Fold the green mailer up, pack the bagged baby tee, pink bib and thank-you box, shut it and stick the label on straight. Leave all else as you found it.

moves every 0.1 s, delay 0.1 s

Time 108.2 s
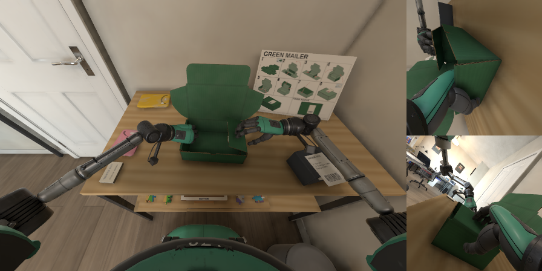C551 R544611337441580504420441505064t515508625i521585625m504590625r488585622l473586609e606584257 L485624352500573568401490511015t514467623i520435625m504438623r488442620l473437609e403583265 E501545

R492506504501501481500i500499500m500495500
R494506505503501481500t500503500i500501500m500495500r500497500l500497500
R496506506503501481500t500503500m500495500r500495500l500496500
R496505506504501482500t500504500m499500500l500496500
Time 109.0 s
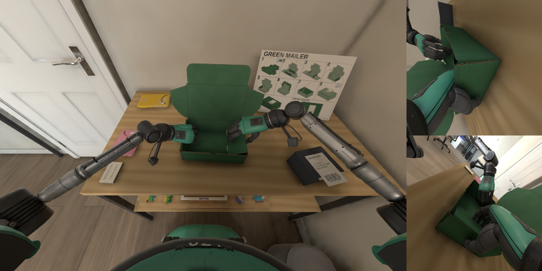C551 R542617340491598516401490505053t515515625i521584625m504583625r488578622l473580609e610577262 L485624352500573568401490511015t514467623i520435625m504438623r488442620l473437609e403583265 E501545

R499509508513503488500t500506499i500495500m500496500r500497500l500498500
R500510509514503489500i500495500m500497500l500497500
R501511510515504490500t500505500i500495500m500497500r500497500l500497500
R501512510516504491500t500504500i500495500m500497500r500497500l500497500
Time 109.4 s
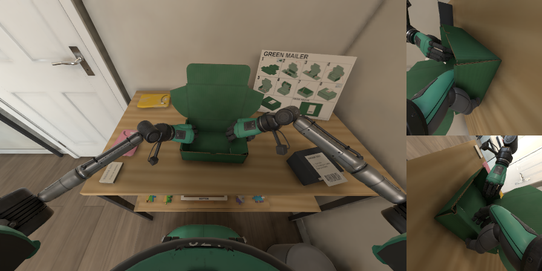C551 R543620344509593536401506509044t516520624i521580625m504578625r488576622l473578609e611578260 L485624352500573568401490511015t514467623i520435625m504438623r488442620l473437609e403583265 E501545

R502512510517504492500t500504500i500495500m500497500r500497500l500497500
R502511509516503494500t499504499i500495499m500497499r500497500l500497500
R503509506510499499500t500504499i500495499m500497499r500497500l500497500 L498511500
R504509504504496504500m500498500 L498509500
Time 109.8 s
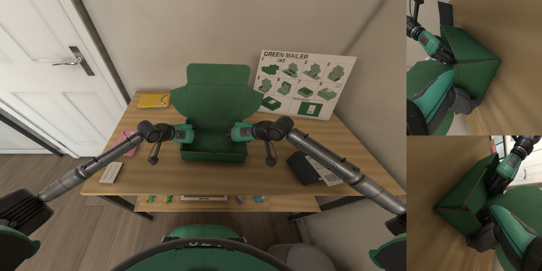C551 R544622348519581556402512515036t515524623i521576625m504574625r488572622l473574609e611579256 L485624353500573568401490511015t514467623i520435625m504438623r488442620l473437609e403583265 E501545

R505510504501495506500 L498506500
R505507503501495507500 L498504499
R506504502501495507500t501503500i500495500m500498500r500499500l500498500 L499501499
R506503502501495508500t500505500 L499499499t505470486i500520493m501506498r500502500l500501500
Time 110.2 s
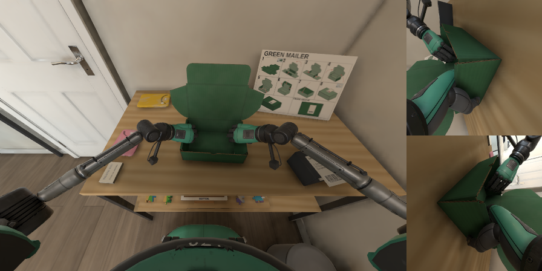C551 R545625348507581558400503508033t516526623i521575625m504573625r488570622l473572609e614576253 L484624352499574568401489510011t514464622i520437624m504439623r488442620l473437609e403583264 E501545

R506502502501494509500t500506499i500493499m500497499r500498500 L500499499l500503500
R506501501500493509500t500507498i499492499m500497499r500498500l500498500 Lt504472487i500519494m500506499r500503499l500504500
R505501502500493509500t500507498i499491499m500496499r500498500 Lr500503499
R505501502501494508500t500508498 Lt503472486i499517494m500504499r500502500l500503500
